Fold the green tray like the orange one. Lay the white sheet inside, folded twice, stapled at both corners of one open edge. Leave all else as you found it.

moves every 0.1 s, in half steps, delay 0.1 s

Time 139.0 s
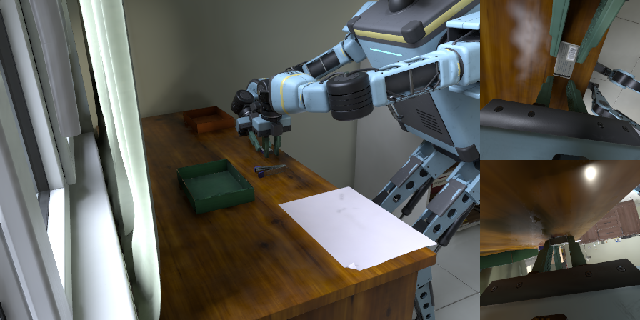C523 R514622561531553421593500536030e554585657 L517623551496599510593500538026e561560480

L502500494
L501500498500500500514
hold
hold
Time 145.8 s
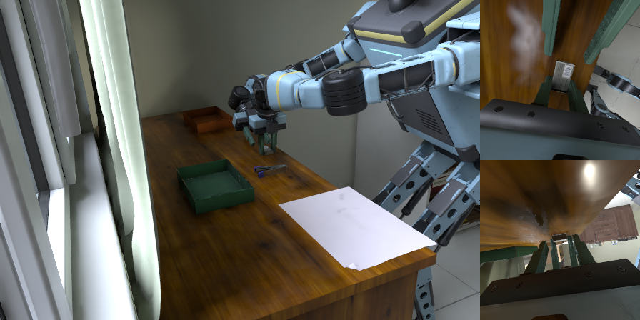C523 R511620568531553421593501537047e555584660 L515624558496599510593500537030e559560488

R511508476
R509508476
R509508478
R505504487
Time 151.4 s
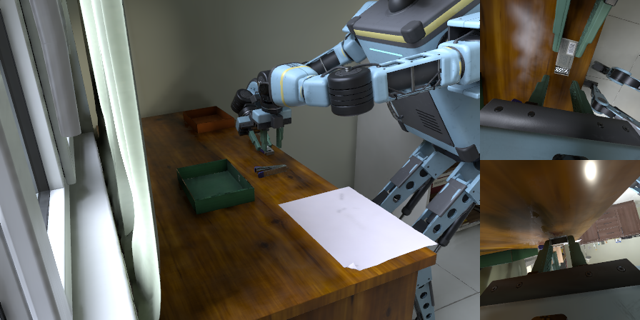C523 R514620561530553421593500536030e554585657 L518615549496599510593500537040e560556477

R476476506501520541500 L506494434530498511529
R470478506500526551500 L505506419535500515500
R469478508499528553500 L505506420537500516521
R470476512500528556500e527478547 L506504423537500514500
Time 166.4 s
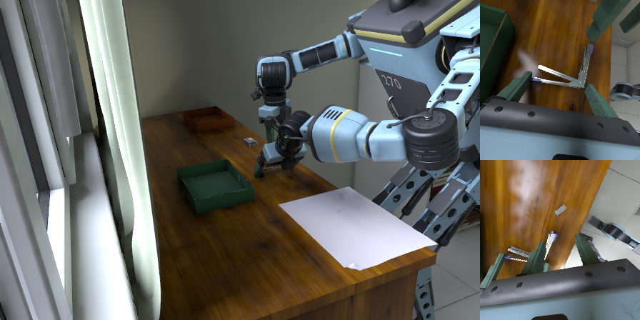C523 R523612544502600505560495580055e533566617 L516622518476577559593500538100e589572435

R490498509498420495500
R487498512496404494500
R487498512496402494497e496482516
R486498514495402496500e496480516
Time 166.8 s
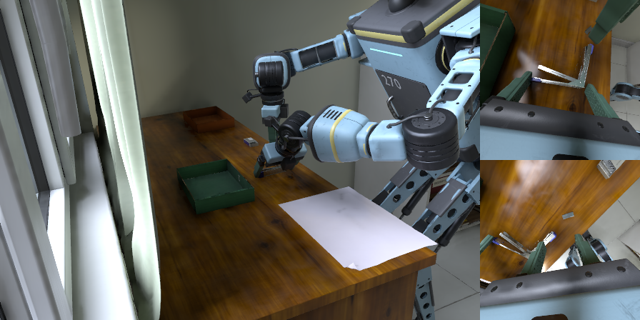C523 R521611545503600504518495598055e533565619 L516622518476577559593500538100e589572435

R486496514495402496500e498484516
R489498513496402494500e499490515
R487498512496402494500e499490515
R487498512495402496500e499490515
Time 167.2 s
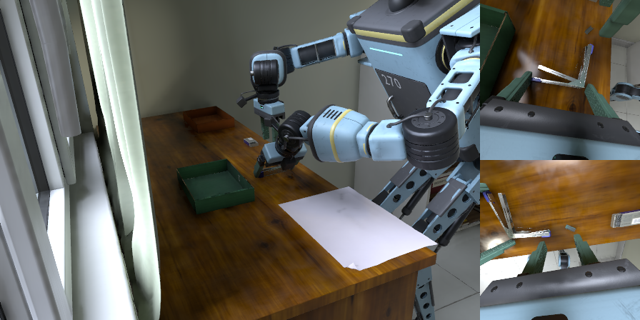C523 R518611548504600503448499585052e533561622 L516622518476577559593500538100e589572435

R487498512493402497497e499490515
R489500513495402496500e499492513
R486502514495402496500e500492511
R487504512493402497500e500494511
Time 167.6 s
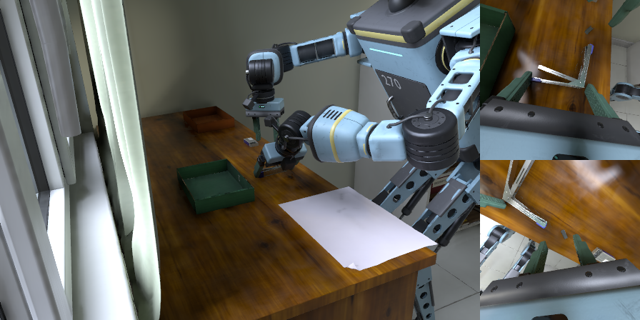C523 R516611551505600502404504529049e532559625 L516622518476577559593500538100e589572435

R489506511493402497500e501496513
R492510510494402498500e501500509
R493514506494404500497e502502507
R497518503492404499500e502504507
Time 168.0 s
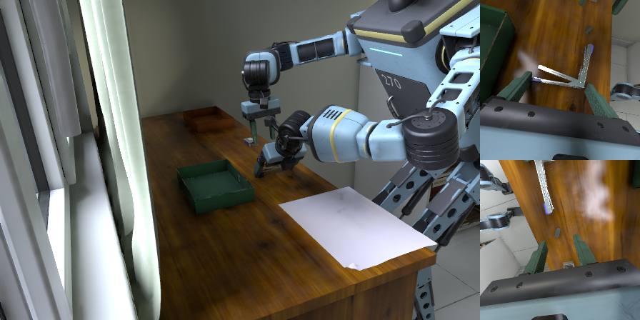C523 R513612553506600501409505459049e532558627 L516622518476577559593500538100e589572435

R499520502492402499500e501506503
R500520500492402499500e501504503
R501516498492408499500e500502500
R501510498496442500500
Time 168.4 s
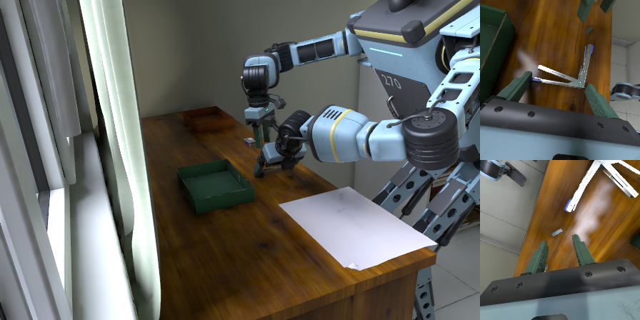C523 R513616554506600499459502409046e533559628 L516622518476577559593500538100e589572435

R500504500498478499500
R500500500500496500500
hold
R500502500500502500496
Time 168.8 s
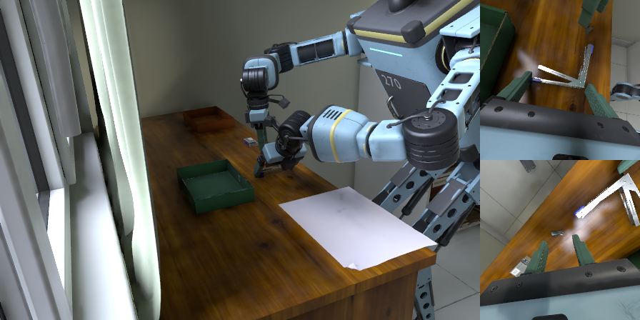C523 R513617554507600499484500401046e533560628 L516622518476577559593500538100e589572435

R497520503500506500500
R496538505500508500500
R499538504500506500500
R499528502
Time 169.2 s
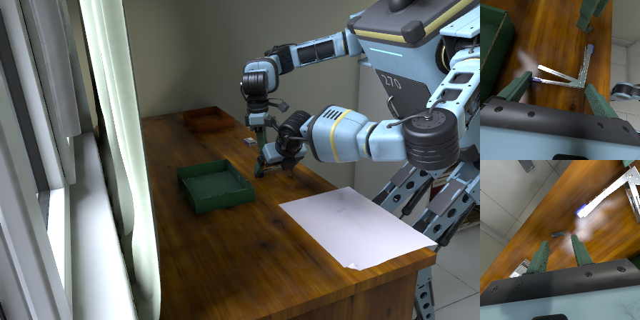C523 R512621554507600499481500402042e533562628 L516622518476577559593500538100e589572435

R500516500
R500506500
hold
hold
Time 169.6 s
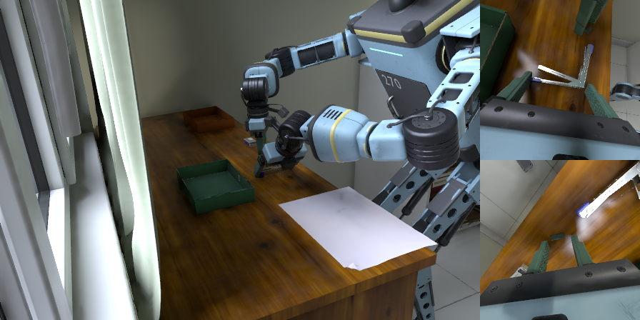C523 R512625554506600498480500402042e534563628 L516622518476577559593500538100e589572435

R500502500500500500489
R500500500500498500500
hold
hold
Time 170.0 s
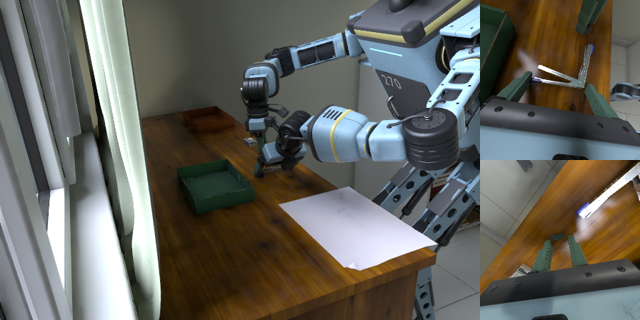C523 R512625554506600498480500402031e534563628 L516622518476577559593500538100e589572435

R500498500500500500490
hold
hold
R500500500
R500500500500500500495
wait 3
R500486500
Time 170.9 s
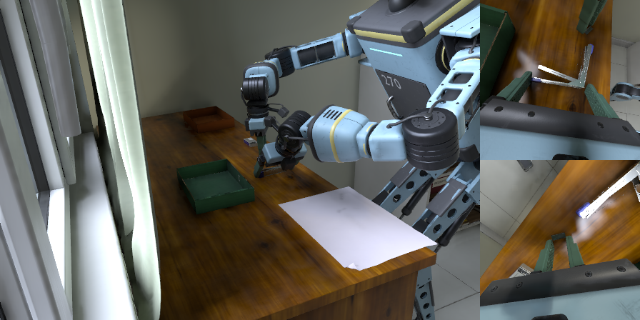C523 R512624554506600498480500402024e534563628 L516622518476577559593500538100e589572435

R500474500500498504500
R499480504499492525500
R499496508497484548500
R501502509494478560500
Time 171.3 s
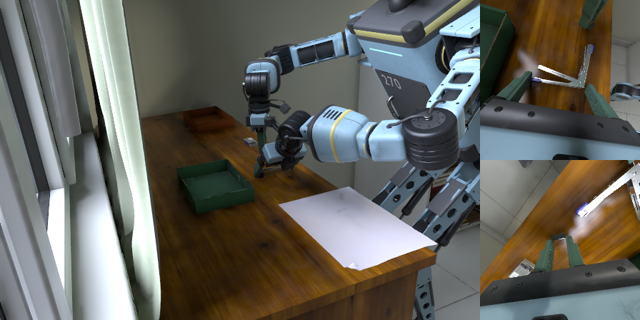C523 R512621554499600498483498401024e533561630 L516622518476577559593500538100e589572435

R500500506494476562500
R500498506494478560500e508500531
R500498506494478560500
R500494504496478562500
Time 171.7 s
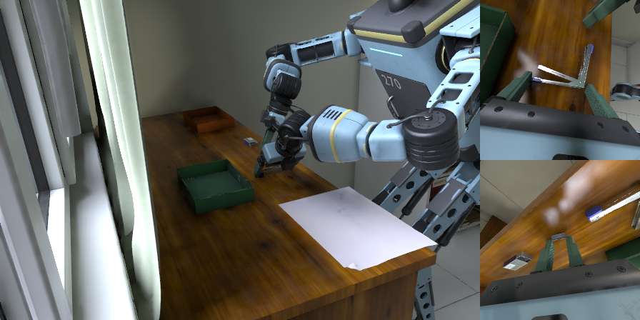C523 R512621556457590490502490400024e535561638 L516622518476577559593500538100e589572435

R502494505496478562500
R503492503493478564500
R505490504493478564500
R507488505494478562500
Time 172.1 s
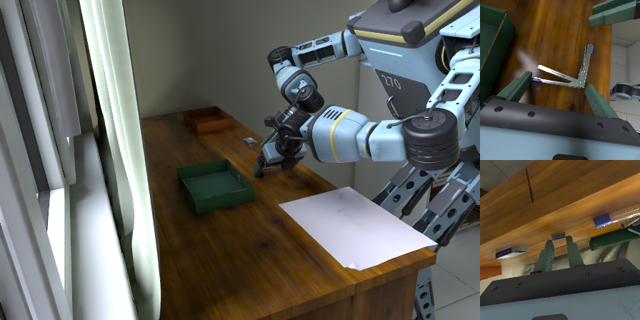C523 R513620557425562477523492403024e538566643 L516622518476577559593500538100e589572435

R507490503495480558500e514528509
R506500500496486539500
R503508499
R500516500
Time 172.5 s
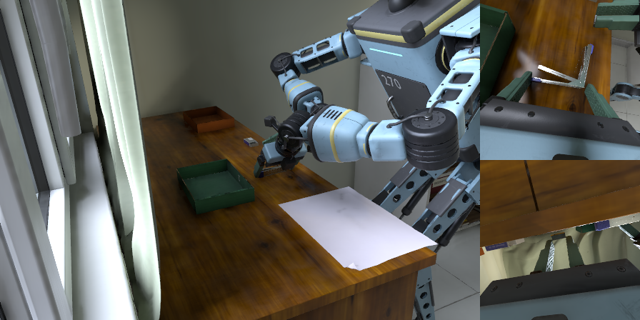C523 R515619558411528464538500407024e541572645 L516622518476577559593500538100e589572435

R498516499
hold
hold
hold
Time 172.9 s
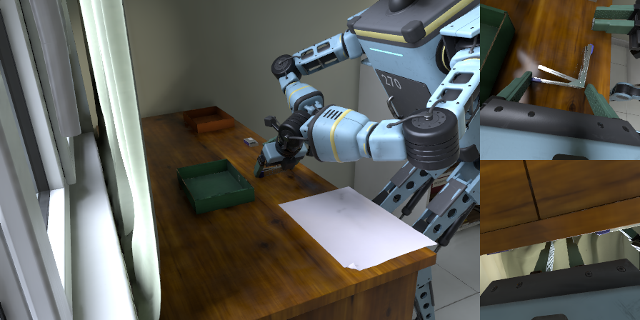C523 R515620558411526463538500408024e541574645 L516622518476577559593500538100e589572435

R500506500
R500502500
hold
R500502500501500498518
hold
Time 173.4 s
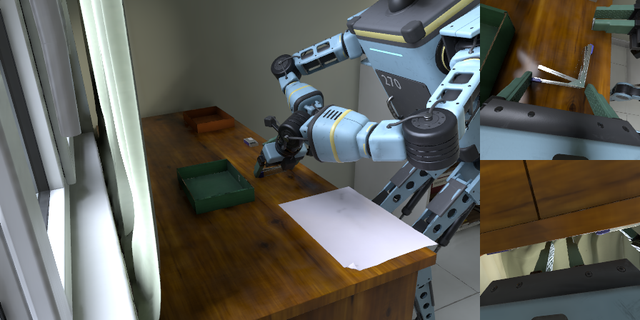C523 R515620558411527463538500408024e541574645 L516622518476577559593500538100e589572435

hold
hold
hold
hold
R494504498513500473500
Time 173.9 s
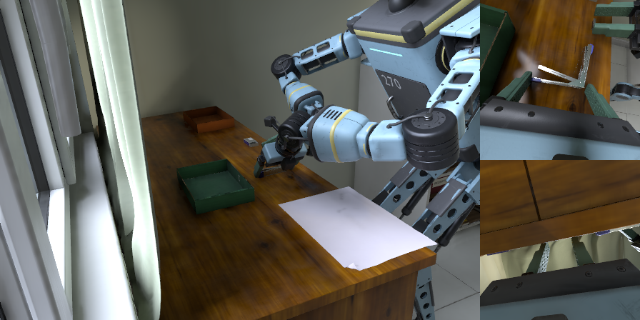C523 R515621558411527463538500408042e541574645 L516622518476577559593500538100e589572435

R491510496522502446500e492466514
R493508497524500436500e498472516
R496510499524500436500e500488511
R496508499526500437500e492486493
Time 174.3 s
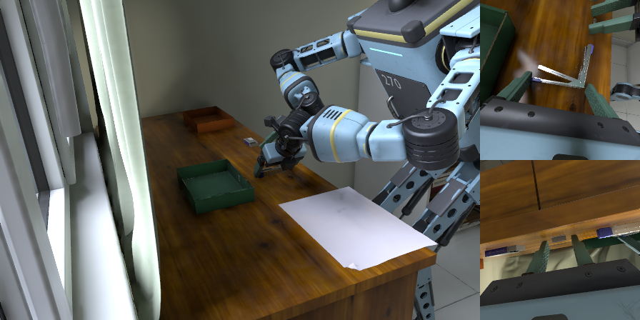C523 R513622557427562470538500407042e540569647 L516622518476577559593500538100e589572435

R500508500526500437500e483474478
R503504499524500436500
R503502499525500435500
R502500501526500433500
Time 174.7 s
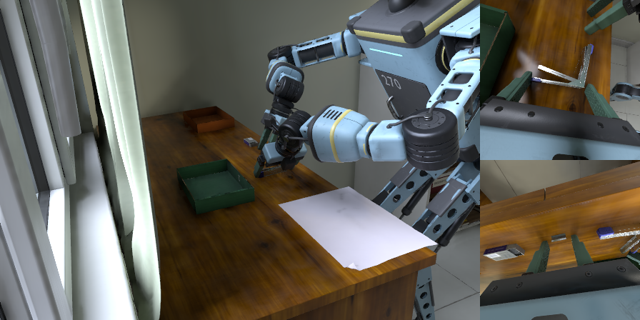C523 R513623557463592485538500407042e537564643 L516622518476577559593500538100e589572435

R504498500526500433500
R506496500526500433500
R504494500527500435500
R503502499517500455500
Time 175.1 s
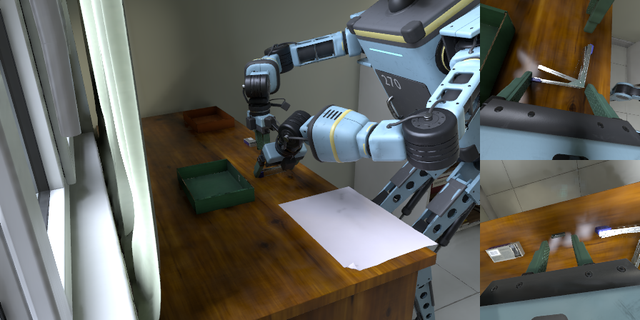C523 R513623557510599504538500407042e533560630 L516622518476577559593500538100e589572435

R503516499
R501518503
hold
hold
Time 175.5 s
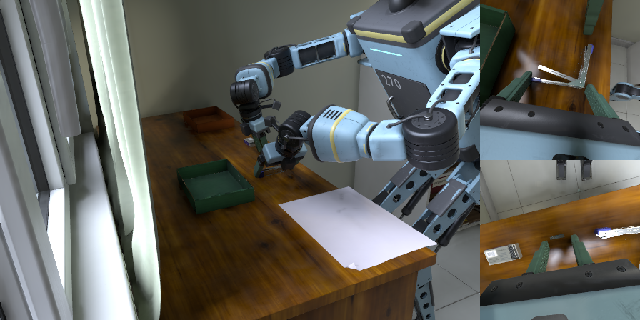C523 R513624557524597509538499407042e532561622 L516622518476577559593500538100e589572435

R501502503500500500489
R501500503
hold
hold
R500500500500500500489
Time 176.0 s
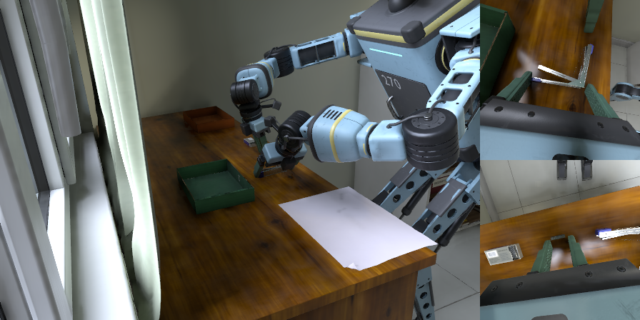C523 R513624557524597509538500408031e532561622 L516622518476577559593500538100e589572435

hold
hold
hold
R500500500500500500495
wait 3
R500470500
R500446496499508502500
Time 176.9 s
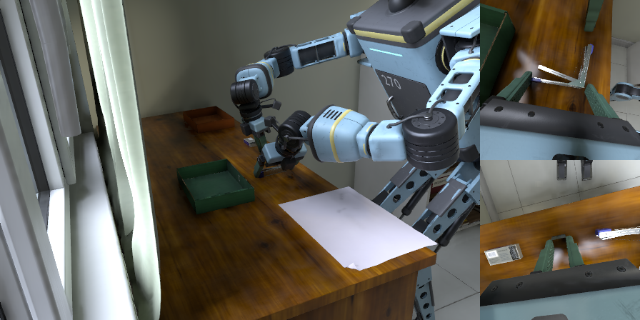C523 R513624557524597509538500408024e532561622 L516622518476577559593500538100e589572435

R498456478500538506500e496476500
R499484457498572510500
R497496445498590510500
R498498444495592507500
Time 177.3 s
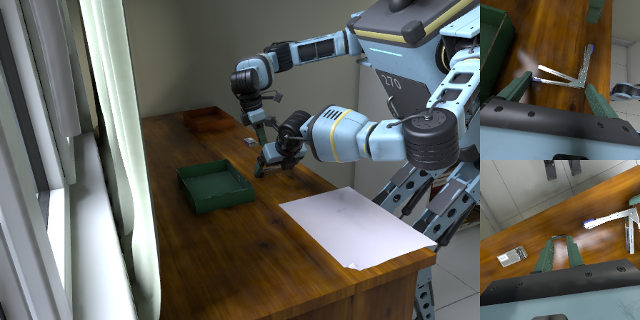C523 R513616553521598503512500401024e532558622 L516622518476577559593500538100e589572435

R496496443494592504500e502506494
R495496445492594499500e501506496
R497498445491594495500e502510494
R497500445488592491500e502516494
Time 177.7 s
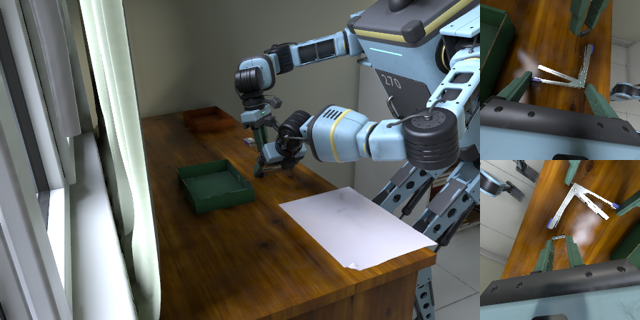C523 R512615541515598486446496416024e532559621 L516622518476577559593500538100e589572435

R497502445487592489500e504518495
R498512448487586484500e505524491
R499524457490558488500
R499534470496526494500
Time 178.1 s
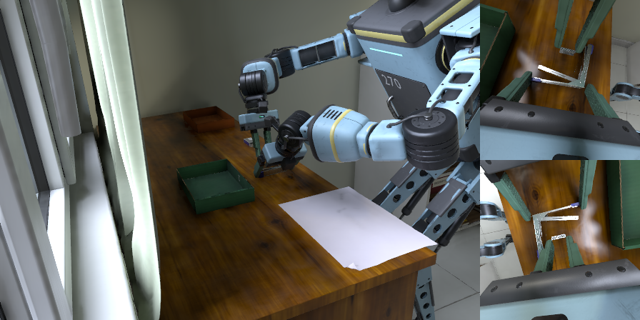C523 R512616529508595470406498467024e533563619 L516622518476577559593500538100e589572435

R500532483
R500522494500502500500
R501518498
R500516500
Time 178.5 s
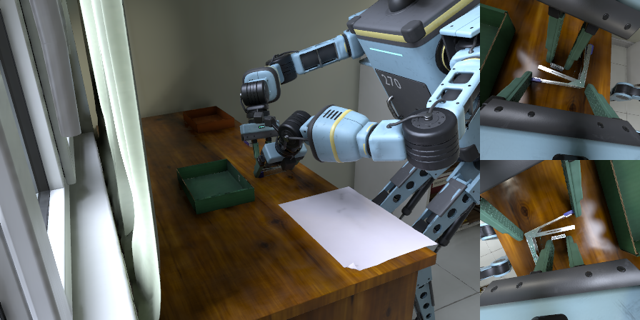C523 R512622525507594467402500479024e534567616 L516622518476577559593500538100e589572435

R500510500
hold
hold
R501500498
R501494496
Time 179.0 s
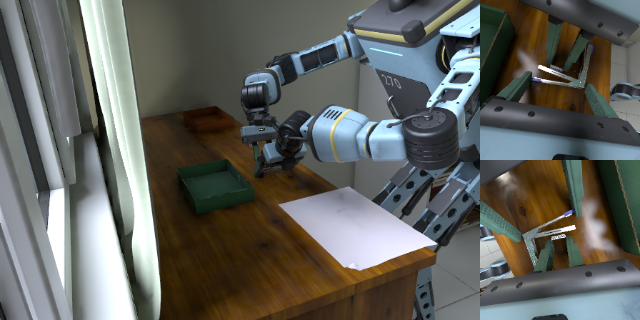C523 R512624524507594467402500479024e534568616 L516622518476577559593500538100e589572435

R502492494
hold
hold
hold
R500498496
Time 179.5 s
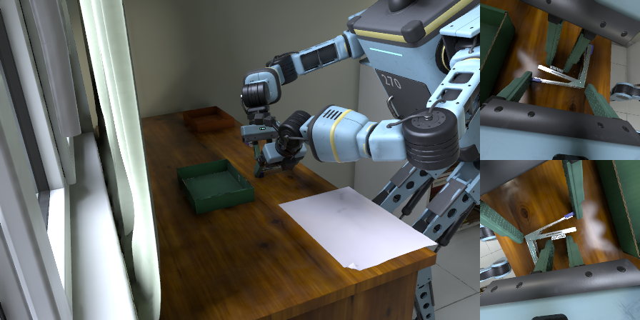C523 R513623524507594467402500479024e534568615 L516622518476577559593500538100e589572435

R499498491
R500500489
R500500489
R499500491
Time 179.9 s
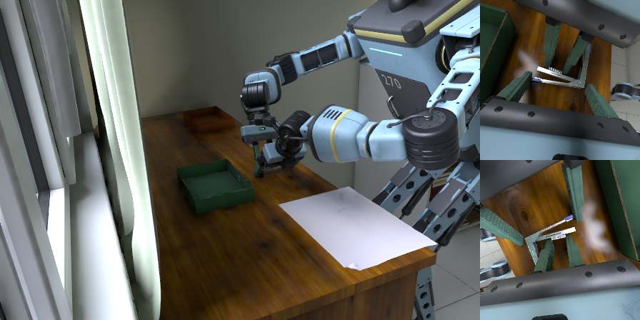C523 R512623522507594467402500479024e534568614 L516622517476577559593500538100e589572435

hold
R501502498
R501502498
hold
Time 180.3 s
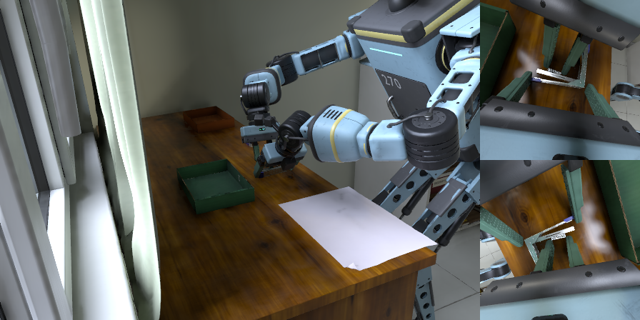C523 R512623522507594467402500479024e534568613 L516622517476577559593500538100e589572435

R501502496
hold
R501504498
hold
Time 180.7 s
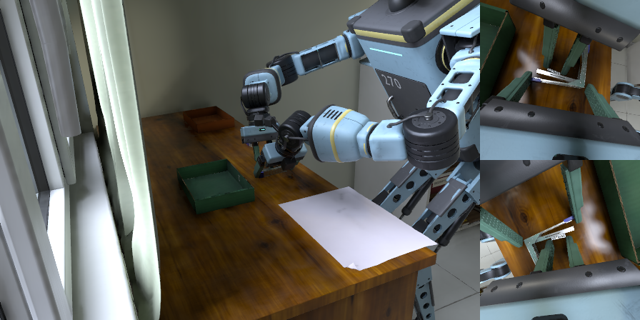C523 R512623522507594467402500479024e534568613 L516622517476577559593500538100e589572435

R501504498
hold
hold
R501502496
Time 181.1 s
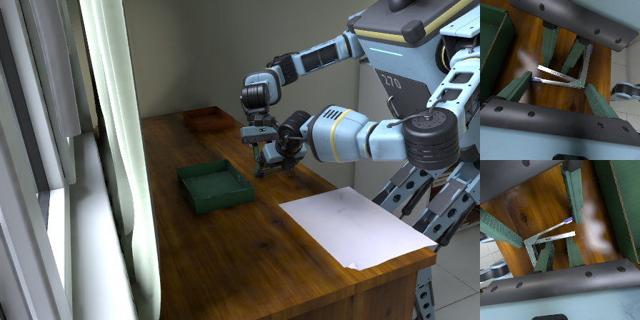C523 R512623521507594467402500479024e534568613 L516622517476577559593500538100e589572435

R502502494
R502500494
hold
hold
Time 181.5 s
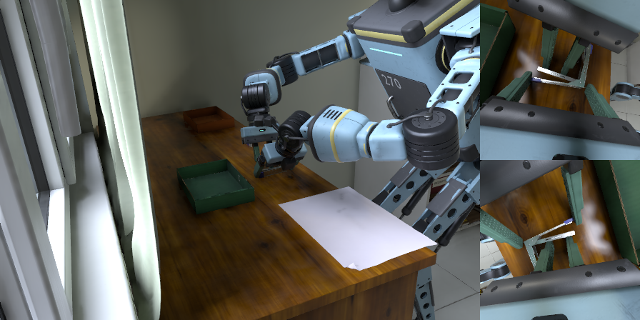C523 R512623521507594467402500479024e534568612 L516622517476577559593500538100e589572435

R501500496500494500500
R501500496498490499500
R501500498498488499500
R501500498500488500500
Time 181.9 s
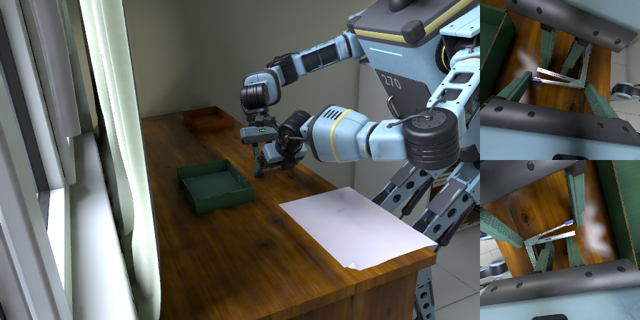C523 R512623521509594467403500474024e534568612 L516622517476577559593500538100e589572435

R501500498500492500500
hold
hold
hold
R500500500500500500510
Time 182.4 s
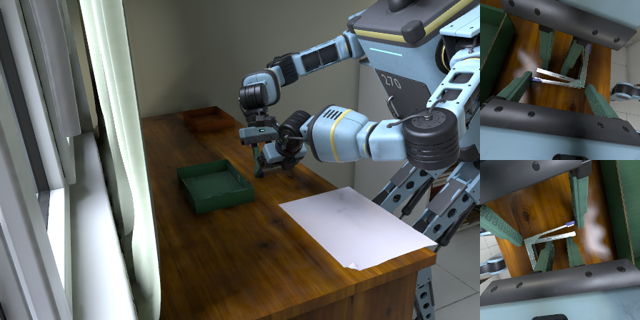C523 R512623521510594468405500470024e534568611 L516622518476577559593500538100e589572435

hold
hold
hold
hold
R499498504
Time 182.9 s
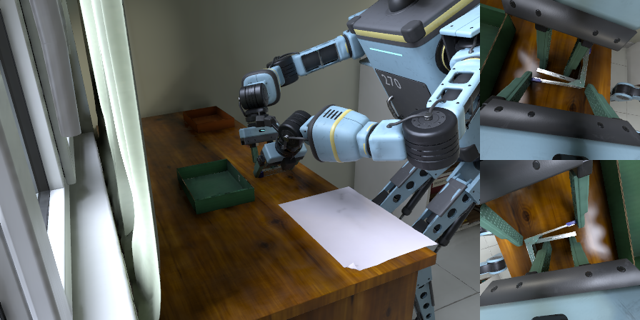C523 R512623521510594468405500470034e534568611 L516622518475577559593500538100e589572435

R497496507
R498496510
R498492510
R498468512
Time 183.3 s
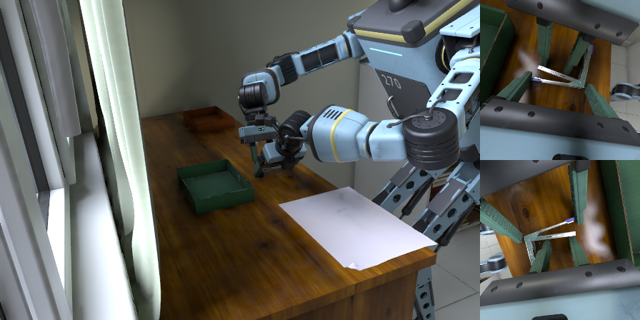C523 R512623522510594468405500470034e534568612 L516622518476577559593500538100e589572435

R498448512e490468515
R499460508
hold
R500500500
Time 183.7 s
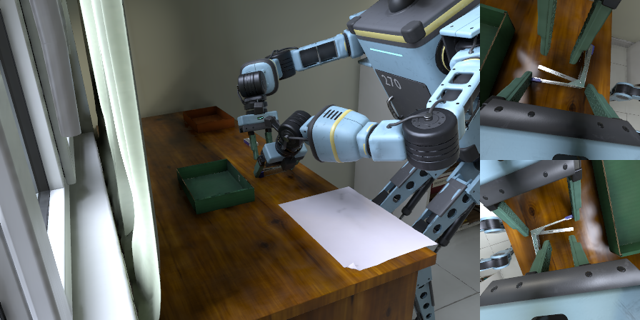C523 R512615524510594468405500470034e533563615 L516622518476577559593500538100e589572435

hold
R502500501501506498504
R512502509502536494500
R521502519506570489505
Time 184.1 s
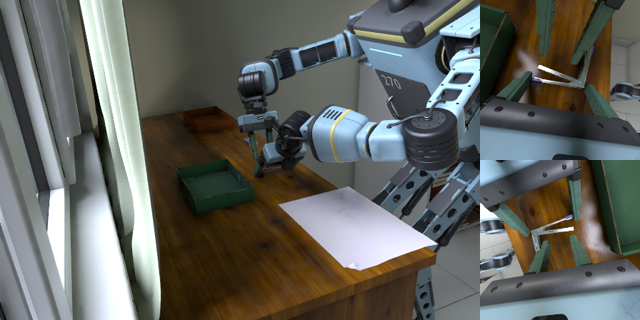C523 R512615524509594467403501475038e533563615 L516622518476577559593500538100e589572435

R525502524508588486500
R528502523508592486505
R528504523508592486500e502500518
R527502525508592486504
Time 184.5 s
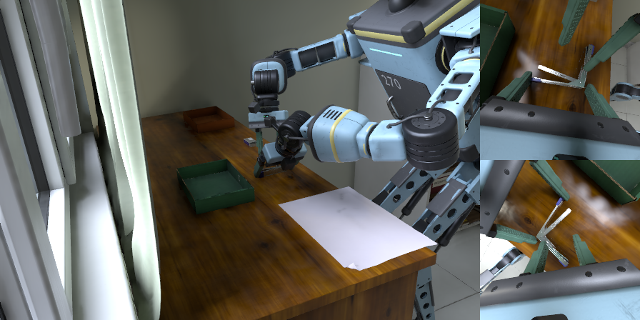C523 R518616529498595470408510537048e533565622 L516622518476577559593500538100e589572435

R527500525508592486500
R529504526508592484505
R529502526508592484500
R531502527508592484504e501508496
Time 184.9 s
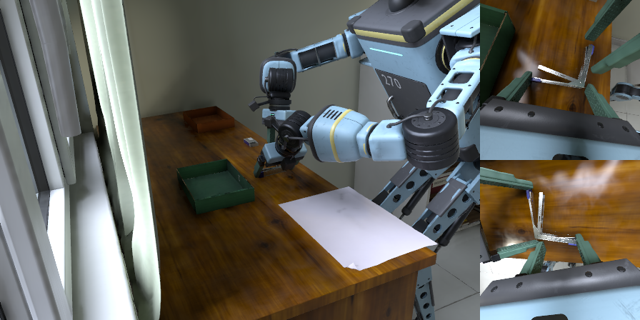C523 R523616535492598479453514587057e534566624 L516622518476577559593500538100e589572435

R531502527509592486500e502508494
R531502525509592486505e503512493
R531502525508592486500e505518498
R533504525508592486504e506520496
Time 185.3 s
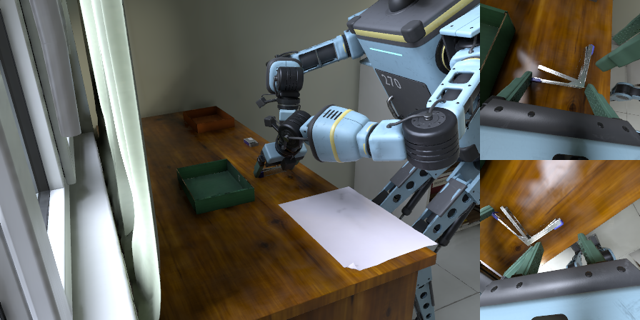C523 R530616540492599492519510598066e534568622 L516622518476577559593500538100e589572435

R533502525508592486500e507522498
R532506523507584488500e508524501
R518526515505554491500e509524504
R503544508501518496500
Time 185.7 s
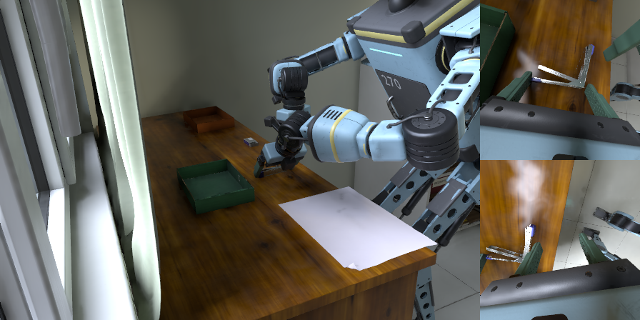C523 R537617545499600499573501568070e536573622 L516622518476577559593500538100e589572435

R476532506500484500500
R454512508500462500500
R435500503500448500500
R427500494500442500500
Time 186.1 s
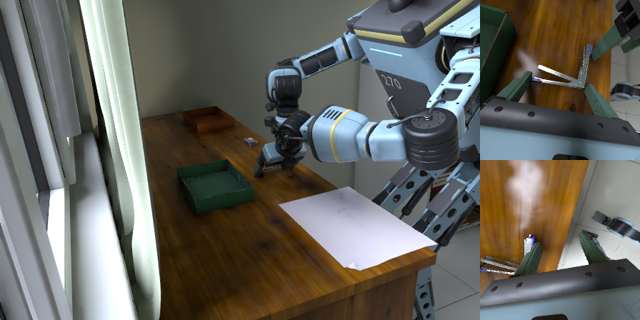C523 R530623547500600500562500578070e537575624 L516622518476577559593500538100e589572435

R427498483500438500500
R432498472500438500500
R441500465500442500500e492474454
R453500461500448500500e493476450
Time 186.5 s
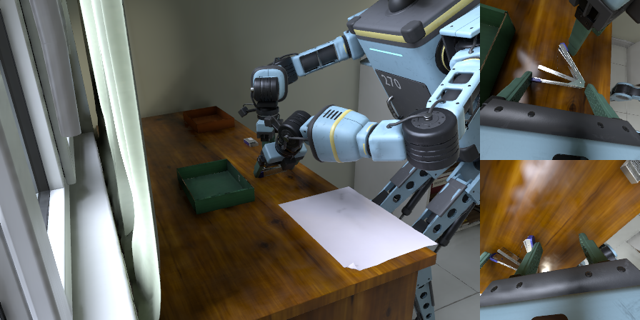C523 R515623543501600500523500597070e535570619 L516622518476577559593500538100e589572435

R467498464500456500500
R476500467499464502500
R485500473499472502500
R491500479500480500500
